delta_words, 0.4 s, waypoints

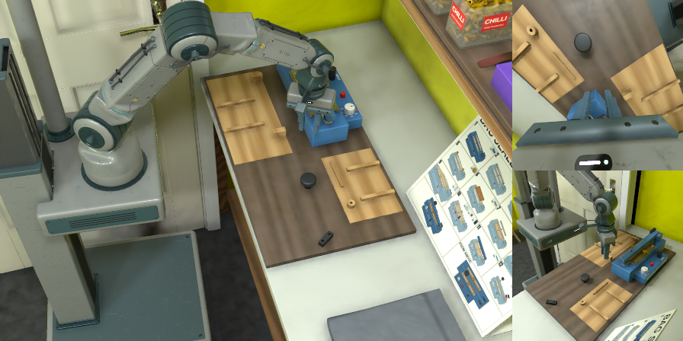R 129 1254 1220, 0 100 0, -96 0 26, 26. Camera 1383, 0 76 65, 100 0 0

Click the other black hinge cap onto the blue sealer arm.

R right 17 down 35 near 143 cw 13
